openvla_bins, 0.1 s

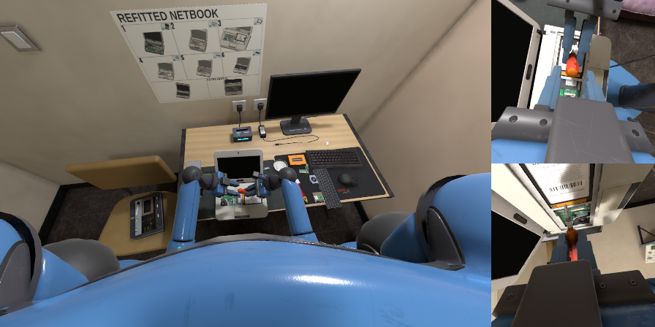R 9 140 801, -71 39 59, 7 87 -50, 15. L -44 119 756, 68 33 66, 7 87 -50, 34. Base. Head -5 60. Camera 1614, 0 -50 -87

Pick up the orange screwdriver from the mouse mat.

128 128 128 128 128 128 0 133 130 133 128 128 128 93 128 128 128 128 128
